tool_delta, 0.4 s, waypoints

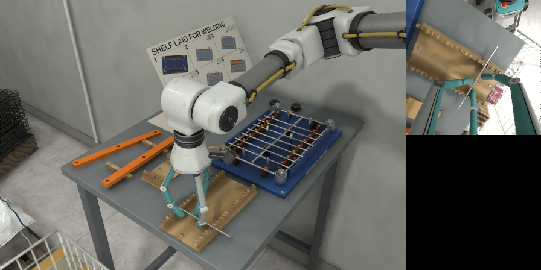R -39 612 611, 0 100 0, -63 0 -78, 31, tips 0 -9 199, 25 14 200, -25 14 200. Base. Camera 640, -2 55 84, 100 3 0

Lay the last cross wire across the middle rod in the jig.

R500500500500500500491t500507498i498499500m504497500
